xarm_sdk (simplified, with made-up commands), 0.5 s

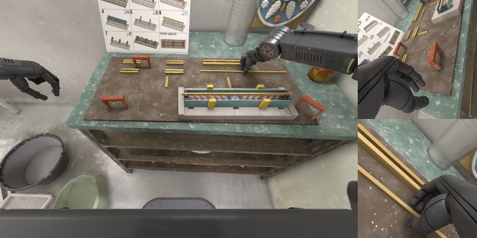R 661 -281 763, 0 0 -100, 100 -2 0, 17, tips 13 25 104, 20 54 105, 5 54 105, -8 34 55, -18 33 50. L 409 359 881, 0 0 -100, -70 71 0, 15, tips 12 -25 105, 20 -53 106, 5 -53 105, -9 -34 55, -18 -33 50. Base. Head 0 56. Camera 124 1 1183, 56 0 -83, 0 -100 0
right.set_servo_cartesian([661.0, -280.9, 763.2, 179.9, 0.0, 88.8])
right.set_gripper_position(177)
right.move_thumb(12.7, 24.6, 104.0)
right.move_index(20.0, 54.1, 105.0)
right.move_middle(4.8, 53.9, 105.1)
right.move_ring(-8.5, 33.9, 55.2)
right.move_little(-18.0, 33.0, 50.2)
left.set_servo_cartesian([409.3, 358.6, 881.0, 179.9, -0.1, -135.2])
left.set_gripper_position(160)
left.move_thumb(12.5, -25.4, 104.8)
left.move_index(20.1, -53.3, 105.8)
left.move_middle(5.3, -52.9, 105.2)
left.move_ring(-8.6, -34.2, 55.1)
left.move_little(-18.3, -32.6, 50.1)
base.move(0.0, 0.0, 0.0)
head.move(0.0, 56.1)

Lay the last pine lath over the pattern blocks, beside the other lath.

right.set_servo_cartesian([661.1, -281.0, 762.3, 179.9, 0.0, 88.7])
right.set_gripper_position(48)
right.move_thumb(12.7, 28.9, 104.0)
right.move_index(20.1, 46.6, 105.2)
right.move_middle(4.8, 45.0, 105.2)
right.move_ring(-8.5, 33.9, 54.8)
right.move_little(-17.8, 33.0, 50.3)
left.set_servo_cartesian([409.6, 358.6, 880.9, 179.9, -0.1, -135.2])
left.move_thumb(12.5, -25.0, 104.8)
left.move_index(20.1, -53.4, 105.8)
left.move_middle(5.3, -53.4, 105.2)
left.move_ring(-8.7, -34.3, 54.6)
left.move_little(-18.1, -32.6, 50.2)
